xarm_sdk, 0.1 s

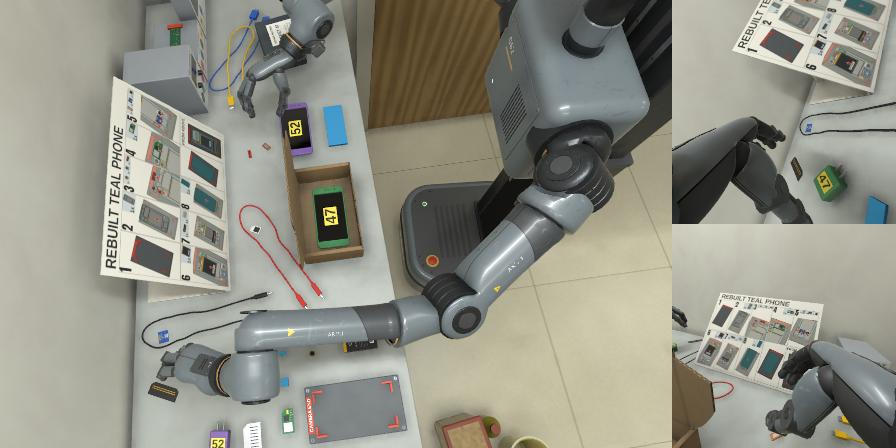R 638 -75 993, 15 57 -81, 97 8 24, 48, tips 17 15 123, 26 79 125, 6 79 125, -16 80 121. L 762 489 963, 28 26 -92, -88 45 -15, 96, tips 17 13 122, 29 -106 123, 6 -107 125, -18 -107 121. Base. Camera 475 505 1792, 2 -34 -94, -100 5 -4
right.set_servo_cartesian([637.6, -75.3, 992.6, 163.5, -32.6, 103.8])
right.set_gripper_position(423)
right.move_thumb(17.0, 14.8, 123.5)
right.move_index(26.4, 78.7, 125.0)
right.move_middle(5.6, 79.5, 124.6)
right.move_ring(-15.5, 79.6, 121.0)
left.set_servo_cartesian([762.4, 489.3, 963.1, -171.0, 20.7, -114.1])
left.set_gripper_position(850)
left.move_thumb(16.9, 12.7, 121.9)
left.move_index(29.1, -106.0, 123.5)
left.move_middle(5.6, -106.9, 124.6)
left.move_ring(-18.0, -107.0, 121.0)
base.move(0.0, 0.0, 0.0)

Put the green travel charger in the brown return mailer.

right.set_servo_cartesian([636.3, -75.3, 993.8, 163.4, -32.6, 103.8])
right.move_thumb(17.0, 14.3, 123.6)
right.move_index(26.5, 78.8, 125.0)
right.move_ring(-15.9, 79.3, 120.9)
left.set_servo_cartesian([760.4, 489.7, 957.9, -171.0, 20.7, -114.1])
left.move_thumb(16.8, 12.6, 122.0)
left.move_index(29.1, -105.9, 123.5)
base.move(-0.3, 0.0, 0.0)
